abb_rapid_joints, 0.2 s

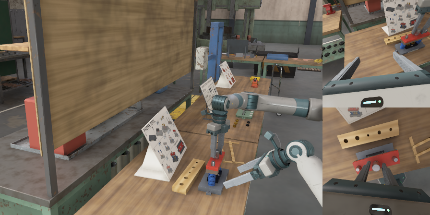R joints 92 7 -80 75 -90 100 102, 654 38 157, 0 0 -100, -56 -83 0, 44. L joints 29 63 2 129 -107 82 18, 583 381 233, 72 -30 -63, -39 -92 0, 128. Torso joints 639. Base. Camera 665 1400 798, 19 -94 -29, -98 -20 2
T_ROB_R: MoveAbsJ [92.4,7.1,-80.1,75.4,-90.4,100.4,102.5], vmax, fine, tool0;
T_ROB_R: g_MoveTo 44.2;
T_ROB_L: MoveAbsJ [28.9,62.8,1.9,129.5,-107.5,81.8,18.2], vmax, fine, tool0;
T_ROB_L: g_MoveTo 128.0;
Set_torso [638.8];
Set_base [0.0,0.0,0.0];

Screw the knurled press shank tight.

T_ROB_R: MoveAbsJ [92.6,7.0,-80.3,75.4,-90.2,100.3,68.0], vmax, fine, tool0;
Set_base [-0.1,0.3,0.0];
